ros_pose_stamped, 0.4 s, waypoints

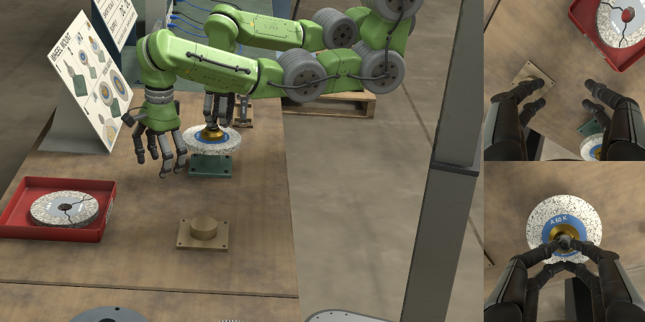R 461 144 133, 0 -1 -100, 3 -100 1, 14, tips 18 -14 146, 18 16 147, -18 6 142, -18 -6 142. L 497 442 152, 0 0 -100, 85 -52 0, 61, tips 19 39 146, 18 -39 146, -18 -39 146, -18 39 146. Base. Camera -59 1766 895, 24 -86 -45, -95 -30 6
right_pose: {position: {x: 0.4606, y: 0.1438, z: 0.1331}, orientation: {x: 1.000, y: 0.013, z: 0.000, w: 0.003}}
right_gripper: {position: 0.0143}
right_thumb: {thumb_x: 0.0180, thumb_y: -0.0141, thumb_z: 0.1462}
right_index: {index_x: 0.0184, index_y: 0.0161, index_z: 0.1470}
right_middle: {middle_x: -0.0184, middle_y: 0.0057, middle_z: 0.1422}
right_ring: {ring_x: -0.0184, ring_y: -0.0055, ring_z: 0.1424}
left_pose: {position: {x: 0.4969, y: 0.4420, z: 0.1516}, orientation: {x: 0.872, y: 0.489, z: -0.001, w: 0.001}}
left_gripper: {position: 0.0614}
left_thumb: {thumb_x: 0.0190, thumb_y: 0.0386, thumb_z: 0.1461}
left_index: {index_x: 0.0184, index_y: -0.0388, index_z: 0.1461}
left_middle: {middle_x: -0.0184, middle_y: -0.0391, middle_z: 0.1464}
left_ring: {ring_x: -0.0184, ring_y: 0.0386, ring_z: 0.1463}
base: {forward: 0.0000, left: 0.0000, turn_left: 0.000}

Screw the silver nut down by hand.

right_pose: {position: {x: 0.4663, y: 0.1578, z: 0.1322}, orientation: {x: 0.906, y: -0.423, z: 0.000, w: 0.004}}
right_gripper: {position: 0.0006}
right_thumb: {thumb_x: 0.0180, thumb_y: 0.0012, thumb_z: 0.1395}
right_index: {index_x: 0.0184, index_y: -0.0093, index_z: 0.1357}
right_middle: {middle_x: -0.0184, middle_y: -0.0059, middle_z: 0.1364}
right_ring: {ring_x: -0.0184, ring_y: 0.0061, ring_z: 0.1365}
left_pose: {position: {x: 0.4969, y: 0.4421, z: 0.1511}, orientation: {x: 0.872, y: 0.489, z: -0.001, w: 0.001}}
left_gripper: {position: 0.0619}
left_thumb: {thumb_x: 0.0190, thumb_y: 0.0388, thumb_z: 0.1461}
left_index: {index_x: 0.0184, index_y: -0.0392, index_z: 0.1461}
left_ring: {ring_x: -0.0184, ring_y: 0.0389, ring_z: 0.1463}
